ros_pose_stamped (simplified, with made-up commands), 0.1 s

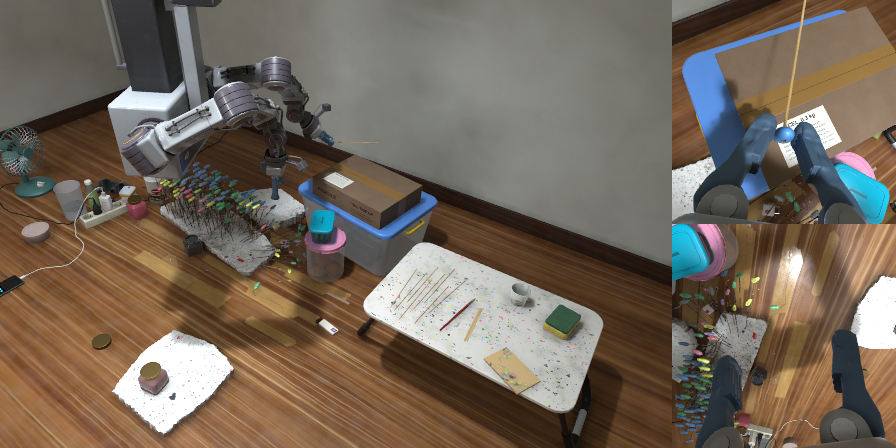R 313 -7 493, 0 0 -100, 0 -100 0, 72. L 427 394 457, 65 26 -72, 29 -95 -8, 13. Base. Camera 598 -1249 1306, -7 80 -60, 99 10 2
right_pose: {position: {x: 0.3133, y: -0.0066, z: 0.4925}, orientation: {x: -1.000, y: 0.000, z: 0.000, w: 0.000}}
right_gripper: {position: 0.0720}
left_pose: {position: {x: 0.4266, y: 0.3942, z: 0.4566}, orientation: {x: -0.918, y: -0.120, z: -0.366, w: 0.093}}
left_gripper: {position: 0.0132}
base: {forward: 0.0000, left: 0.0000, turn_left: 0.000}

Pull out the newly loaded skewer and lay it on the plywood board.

right_pose: {position: {x: 0.3115, y: -0.0047, z: 0.4923}, orientation: {x: -1.000, y: 0.000, z: 0.000, w: 0.000}}
left_pose: {position: {x: 0.4246, y: 0.3960, z: 0.4567}, orientation: {x: -0.918, y: -0.120, z: -0.366, w: 0.093}}
left_gripper: {position: 0.0089}
base: {forward: 0.0146, left: -0.0213, turn_left: -0.054}
